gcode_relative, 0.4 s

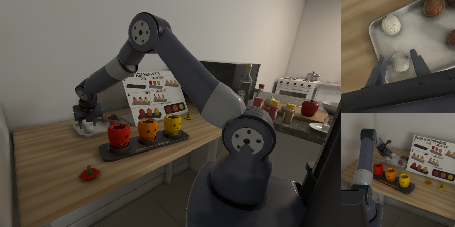R 724 -119 902, 43 -30 -85, -56 -83 1, 49. Base. Camera 117 431 1237, 32 -89 -33, -93 -35 5

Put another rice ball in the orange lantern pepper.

G91 G1 X0.2 Y1.0 Z1.0
